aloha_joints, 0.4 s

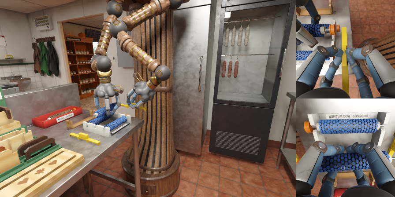R joints 27 25 -73 88 24 -95 99, 581 -6 78, 1 0 -100, 62 -78 1, 10, tips 0 -18 175, 15 0 174, 0 12 175, -11 0 174. L joints -46 66 136 102 -46 -103 -40, 459 84 111, -7 -73 -68, -75 -41 52, 9, tips 0 12 176, 15 -6 175, 5 -16 174, -10 3 175. Torso joints 664. Base. Camera 1252 544 390, -88 -39 -26, -40 92 -3
[-0.805, 1.158, 2.365, 1.785, -0.797, -1.803, -0.699, 0.04, 0.000, 0.012, 0.176, 0.015, -0.006, 0.175, 0.005, -0.016, 0.174, -0.010, 0.003, 0.175, 0.469, 0.444, -1.281, 1.535, 0.414, -1.653, 1.720, 0.05, 0.000, -0.018, 0.175, 0.015, 0.000, 0.174, 0.000, 0.012, 0.175, -0.011, 0.000, 0.174, 0.664, 0.000, 0.000, 0.000]

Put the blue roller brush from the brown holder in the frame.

[-0.805, 1.158, 2.365, 1.784, -0.797, -1.803, -0.699, 0.00, 0.008, -0.025, 0.141, -0.033, 0.016, 0.126, -0.017, 0.026, 0.134, 0.033, -0.017, 0.133, 0.469, 0.412, -1.301, 1.466, 0.364, -1.560, 1.744, 0.00, 0.000, -0.012, 0.174, 0.011, 0.000, 0.173, -0.002, 0.003, 0.171, -0.002, 0.000, 0.169, 0.665, 0.000, 0.000, 0.000]
